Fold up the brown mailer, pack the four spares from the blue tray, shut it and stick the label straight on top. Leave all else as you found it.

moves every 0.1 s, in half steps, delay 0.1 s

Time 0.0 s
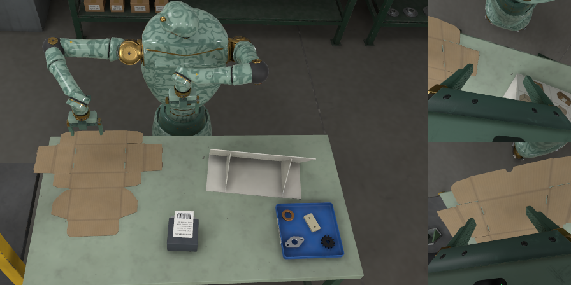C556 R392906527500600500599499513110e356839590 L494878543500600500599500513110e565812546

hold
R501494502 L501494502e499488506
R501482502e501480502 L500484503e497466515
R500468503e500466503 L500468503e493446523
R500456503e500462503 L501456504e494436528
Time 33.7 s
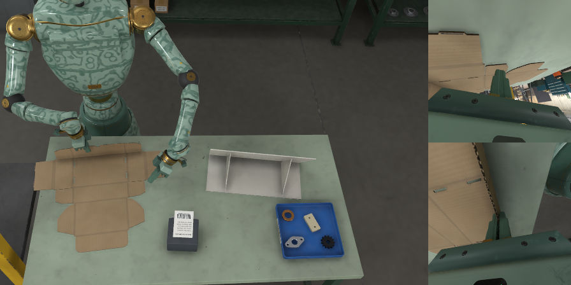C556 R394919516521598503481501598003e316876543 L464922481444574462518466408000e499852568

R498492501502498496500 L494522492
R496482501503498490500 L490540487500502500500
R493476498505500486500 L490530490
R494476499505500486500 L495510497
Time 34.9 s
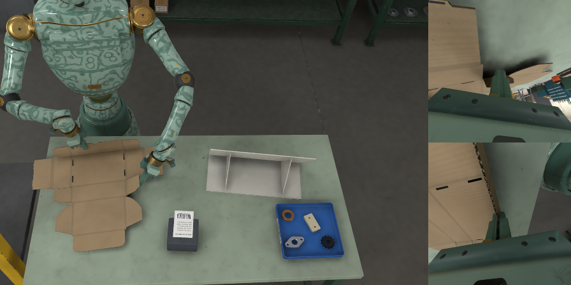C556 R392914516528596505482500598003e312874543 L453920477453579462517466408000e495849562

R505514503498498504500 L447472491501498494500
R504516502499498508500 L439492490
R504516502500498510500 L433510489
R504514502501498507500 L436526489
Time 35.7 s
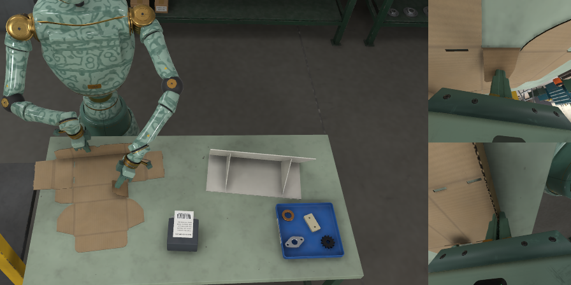C556 R394919516522598504481501598003e316875543 L430924473456581462517466408000e483847553

L492522499
L494514499
R501502502
R501502502502498503500 L498504501
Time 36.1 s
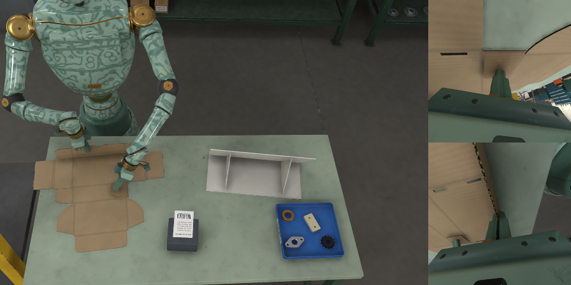C556 R394919516522598503481501598003e316875543 L428927473456581461517465408000e479850552

L495474504e518474494
L493438511e535448493
L496412521503500498500
L501410537506500495510
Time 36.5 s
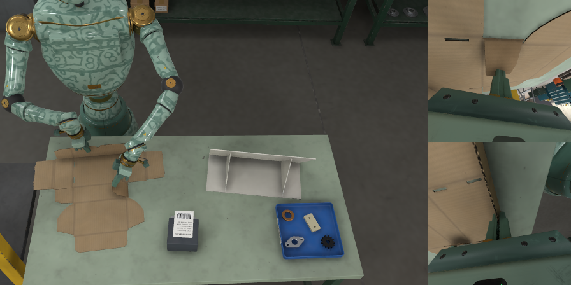C556 R394919516521598504481500598003e316875543 L427919474457582462517466408000e483845551

L513438566513498487507
R498502501 L526468591520496480500
L533488607524496476505
L532498609526496475507e526454510
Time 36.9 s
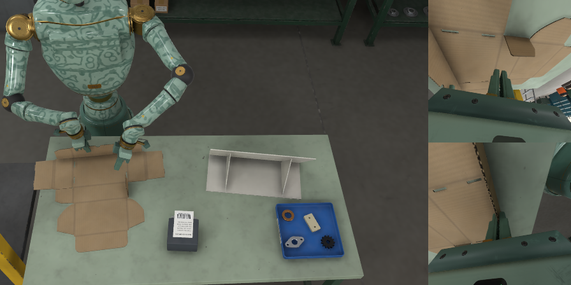C556 R394919516521598504481500598003e316875543 L430907489467589469516473405007e493830553

L534500611526496475500e523452510
L534498611526496475503
L534498611526494475500
L534502608525494473500
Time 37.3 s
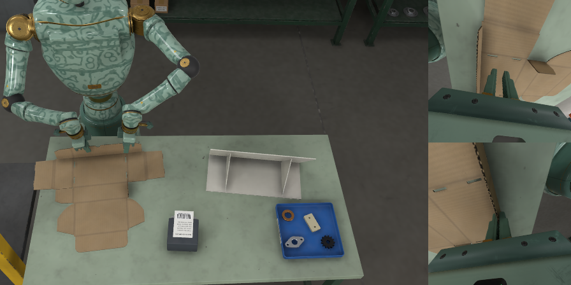C556 R394919516521598504481500598003e316875543 L437907513484598485516488402014e498821556

L530520593523496477500
L522542574519498482500
L514562540511498489500
L506568511505500496520
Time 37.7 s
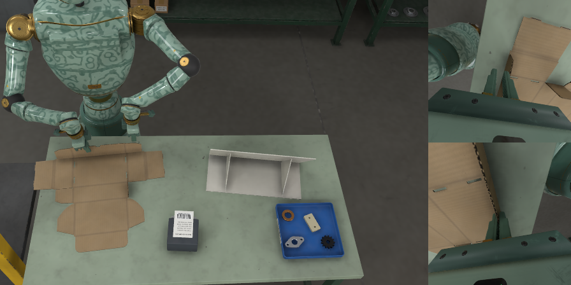C556 R394919516521598504481500598003e316875543 L442913530499600499518499402014e499819556

L505542486502500499500
L505514471500500500539
L498500468
L487498474500500500514
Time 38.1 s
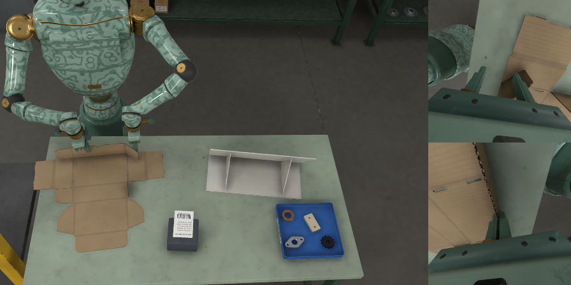C556 R394919516521598504481500598003e316875543 L443921527500600500518500402058e496825554

L476498476
L466500476
L456500476
L451498480500500500488
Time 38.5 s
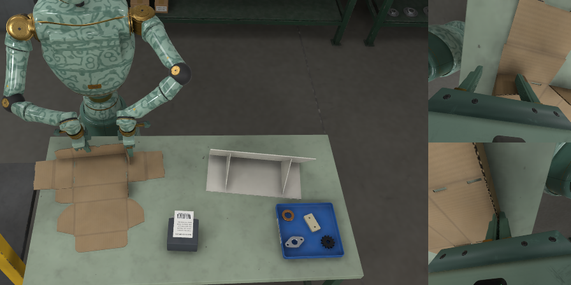C556 R394919516521598504481500598003e316875543 L437921521500600500518500402072e491826551

L448498485
L445498492498500501473
L452498500
L461498505500500500476
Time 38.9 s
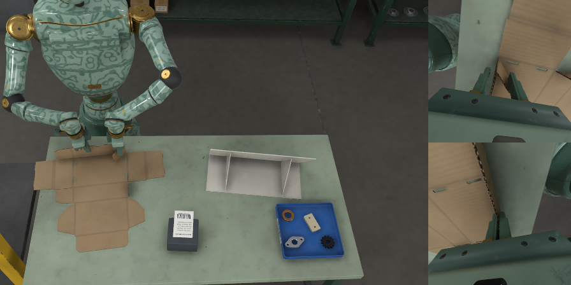C556 R394919516521598504481500598003e316875543 L426921519500600500518500402040e482828546

L475496504
L485492504
hold
L498496501
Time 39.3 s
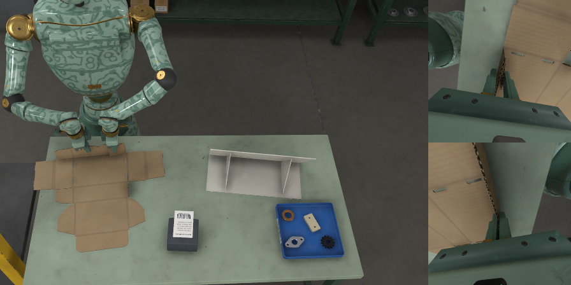C556 R394919516521598504481500598003e316875543 L421920519500600500518500402016e477828544

L500498500500500500484
hold
hold
hold
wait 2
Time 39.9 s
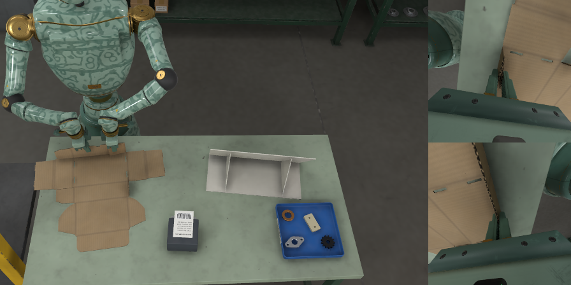C556 R394919516521598504480500598003e316875542 L421920519500600500519500402010e477827544

L498498501500502500512
hold
hold
hold
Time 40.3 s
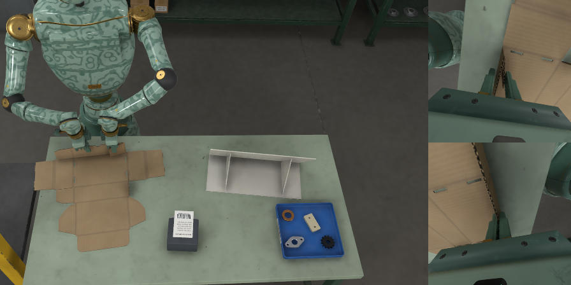C556 R394919516521598504480500598003e316875542 L421920519500600500518500402022e477827544

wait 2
L501462502500500500505e506468498
L506428501498500501500e520444502
L532430495492502509500e557452524
L564448491485504517490
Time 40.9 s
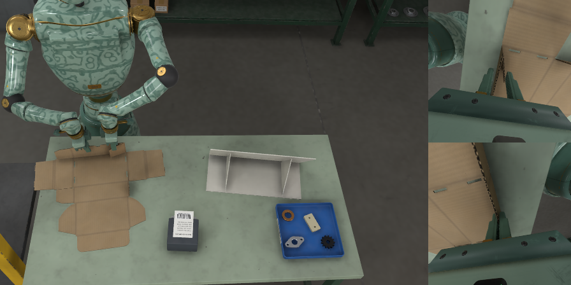C556 R394919516521598504480500598003e316875542 L421912519500600499518499402027e479821544

L587474488479504524500
L599492486475504527485
L603498485474504528500
L603498485472506529496
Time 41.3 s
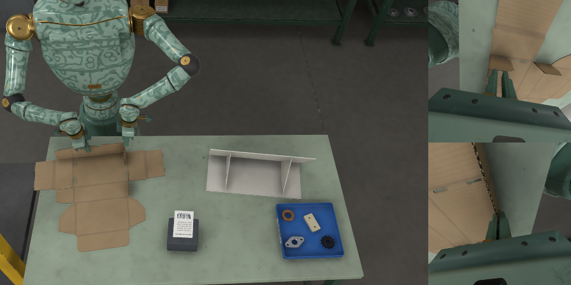C556 R394919516521598504480500598003e316875542 L438905517484597484516487402010e502820559

L600498485474506528500
L602502484475504527495
L598518482479504522500
R500500500 L594538480484502515500
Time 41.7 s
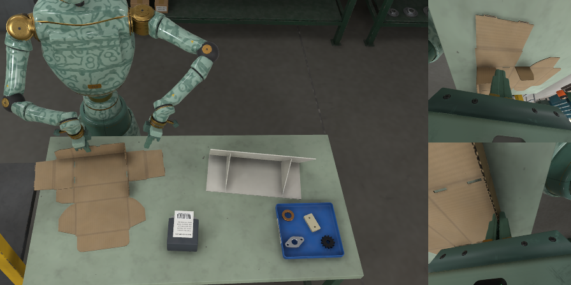C556 R394919516521598504480500598003e316875543 L460905514463587468517472405000e518824583

R497492500501500494500 L580562478491502507500
R494480499501500489500 L564578481
R493476498503500488500 L534582488e482546484
R494476499503500488500 L509576495e480542480
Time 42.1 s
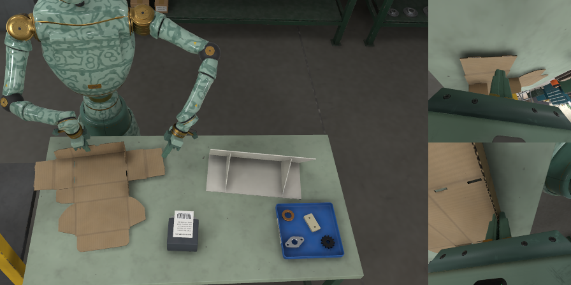C556 R393917516524597504480501598003e314875543 L478917509456581462518466408000e519833588

R496484501 L484550500e484528482
R498494501 L467516500e491506482
R501504502 L463484498e499484486
R503508500502500503500 L465458494e504468489
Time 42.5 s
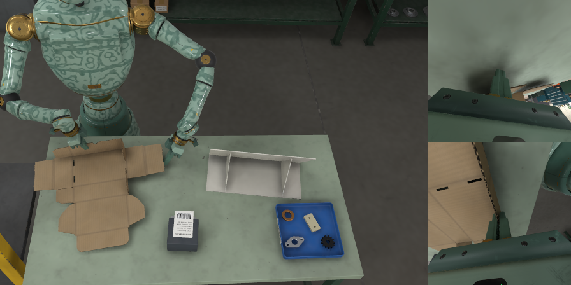C556 R393914516529596505480501598003e311874543 L477928509457582462518466408000e516839584

R506512501502500506500 L462428494500500500500e509450493
R510514503499500506500 L452408494e511444494
R508518504498502504500 L443414492e503448485
R504518502498502507500 L433430489
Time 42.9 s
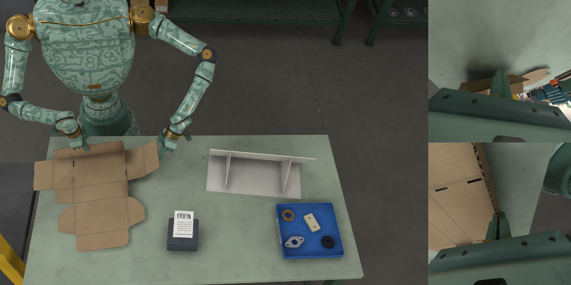C556 R393917516524597505480500598003e314874542 L469914507457581461519465408000e518829583

L423438486
R501504502 L425442488
R501502502501498502500 L449440497
L481436508
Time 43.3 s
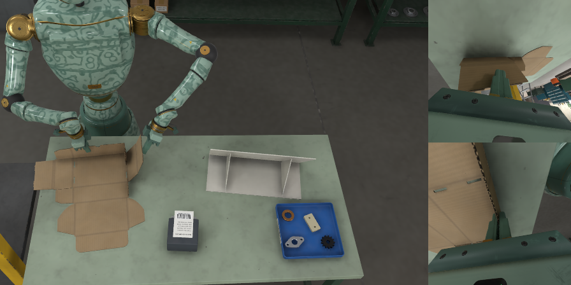C556 R394919516521598503481501598003e316875543 L454900504457581461518466408000e515821576

L497436515
L489440521
R498502501 L467460529e504472505
L443484534502500499510e488482481
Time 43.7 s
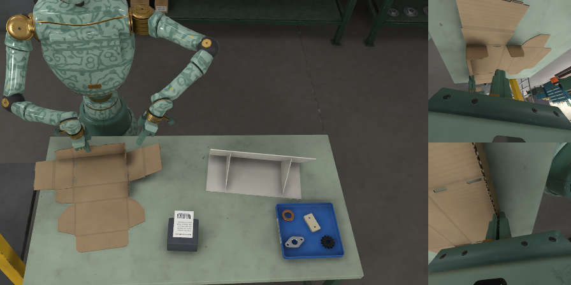C556 R394919516521598503481501598003e316875543 L450886507457581461518466408000e517815579

L433516532514498492500e473492453
L434540526525498486523
L430556524532496480500
L424560526537496479511
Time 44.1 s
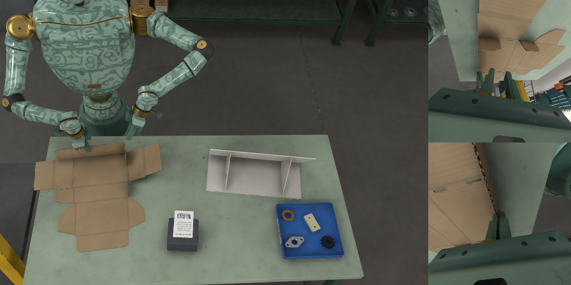C556 R394919516521598503481501598003e316875543 L437889514462587468518473405023e512813570

L428564528535496480500
L434566526531496481500
L452568517520496487500
L475572510512498493500
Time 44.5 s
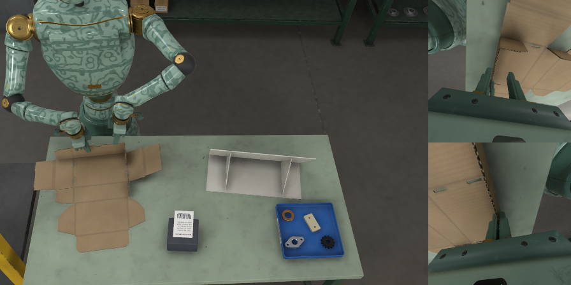C556 R394919516521598503481501598003e316875543 L422903519476597491519496402034e492815550

L488572504
L494564499500500500466
L497538500
hold
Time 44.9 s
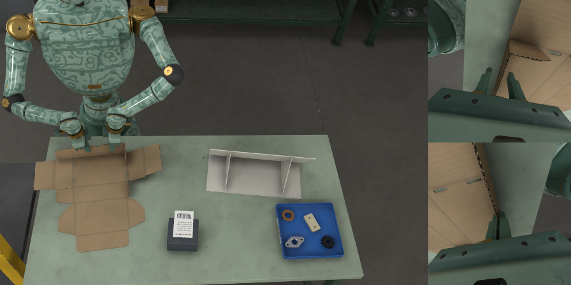C556 R394919516521598504481501598003e316875543 L418918520480598497519501402032e484825546

L501500504
hold
hold
hold
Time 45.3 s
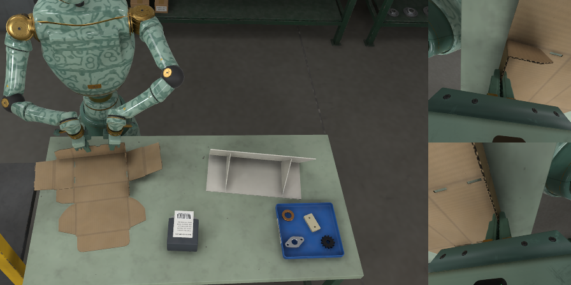C556 R394919516521598504480500598003e316875542 L418920520480598496520500402003e484826546

hold
R500502500501502502523
hold
hold
R500498500500500500500
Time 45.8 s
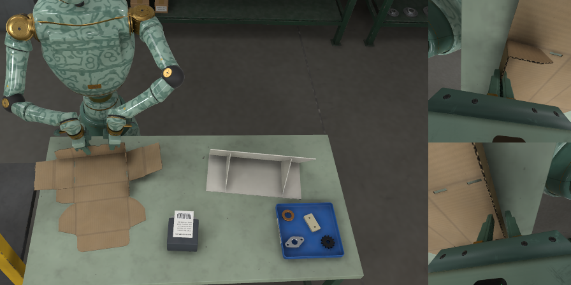C556 R394919516520598504481500598026e316875542 L418920520480598496520499402003e484826546

R497478500
R492444499
R472432499498500504497e476472476
R440444504499500511500e457468481
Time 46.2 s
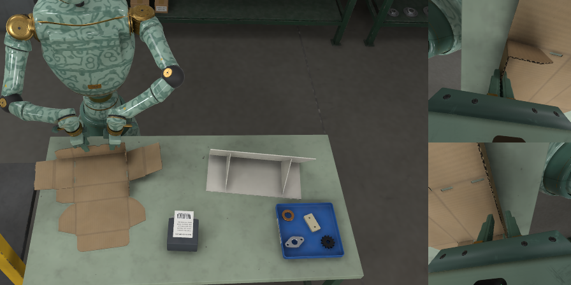C556 R393912516520598504481500598026e315873540 L418920520480598496519500402003e484826546

R411466506498500517496e437466488
R397488507496500521500e428468498
R399514508497500522500e434480513
R412538505498500520500
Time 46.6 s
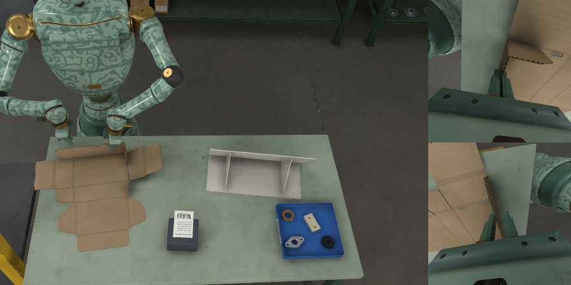C556 R373906517508600500481501598018e303866538 L418920520480598496519500402003e484826547

R441558503500500513500
R473572498
R495558487500500503515
R503526475
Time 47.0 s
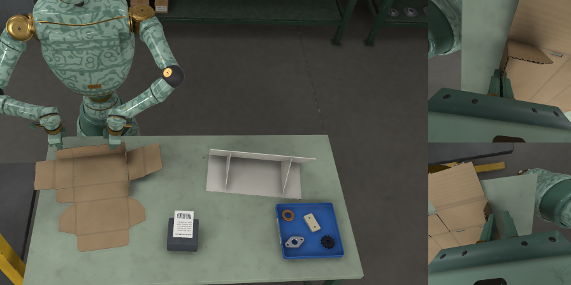C556 R363919517501600501481499598018e296868545 L418920520480598496519500402003e484826547

R509508473500500500528
R514506476
R522506480500500503515
R533506484
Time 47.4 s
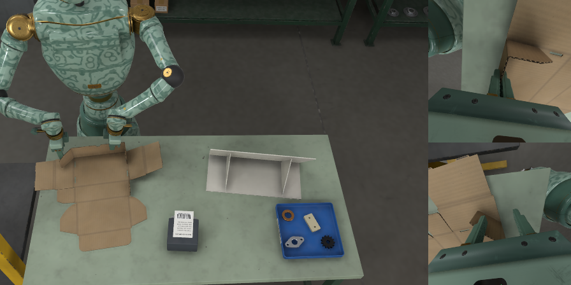C556 R366920512501600500480500598070e299870544 L418920520480598496520501402003e484826546

R544504491
R553500496e550512489
R555500502502500499488
R556498510
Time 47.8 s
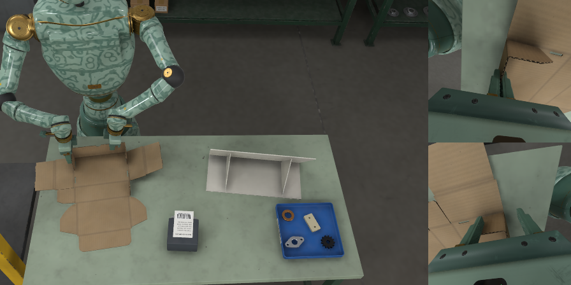C556 R376921510500600500480500598072e309871540 L418920520480598496520500402003e484826547

R552498515500500500479
R541498516
R527496515499500498476
R516492510
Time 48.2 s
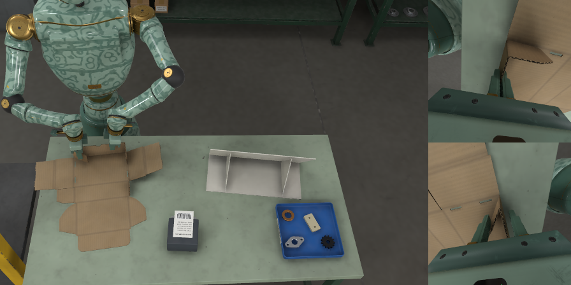C556 R386921513500600500481500598026e318872539 L418920520480598496520500402003e484826547

R509492508500500500483
hold
hold
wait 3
R503496500502500499513
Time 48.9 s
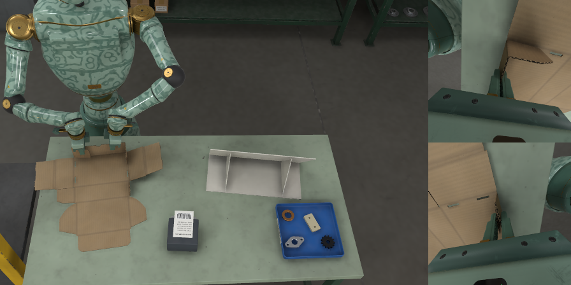C556 R387920514500600500481500598009e319872539 L418920520480598496520500402003e484826547

hold
R500498500500500500500
hold
R498480501500500500505
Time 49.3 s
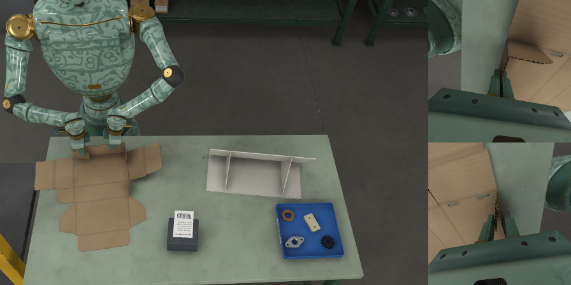C556 R388920514500600500481500598022e319872538 L418920520480598496520500402003e484826547

R498444501
R490428485497498492497e480474480
R476438453493496478500
R465462426493494465492
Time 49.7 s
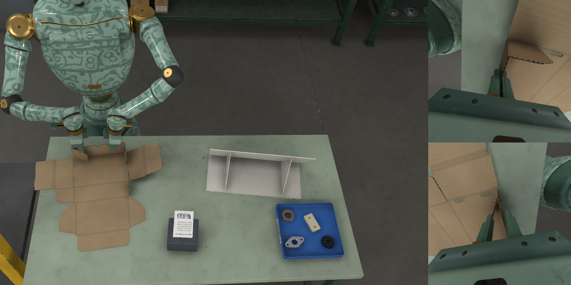C556 R387910513502600499480501598025e317868535 L418920520480598496519500402003e484826547

R460482410489492457500
R458494401487492454493
R457496399486492453500
R455498401484494454496
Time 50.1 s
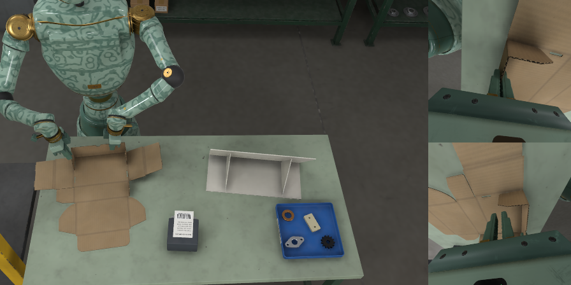C556 R379905494532595493478514596010e305870541 L418920520480598496520500402003e484826547

R452502400484494454500
R456520408485496461495
R460548417489498473500
R467568435493500485500
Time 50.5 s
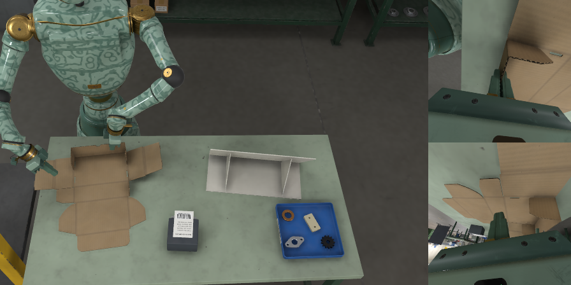C556 R369907473561579487480530593000e302871544 L418920520480598496520500402003e484826547

R475576451
R484564470
R493530488
hold
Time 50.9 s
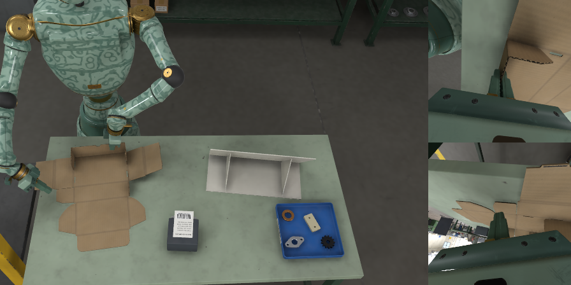C556 R364921462566574486482534592000e310871540 L418920520480598496519500402003e484826547

R498500501500500500500
hold
hold
R501522502 L501492502499500506500
